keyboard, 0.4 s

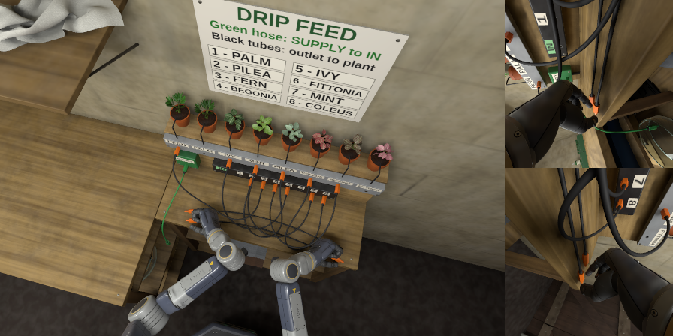R 284 1182 154, 74 62 -28, 36 -1 93, 10, tips 15 29 125, 15 64 126, 6 44 74, -10 40 66, -21 39 60. L -193 1181 279, -78 62 12, -14 2 -99, 10, tips 15 -29 125, 15 -64 125, 6 -44 74, -10 -40 66, -22 -39 60. Base. Camera 1985, 1 93 38, 100 -1 0

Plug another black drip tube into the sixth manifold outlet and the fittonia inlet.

R> a8 f9 e3 x1 L> d5 f9 s1 q3 j1 x1 index 0 -1 0
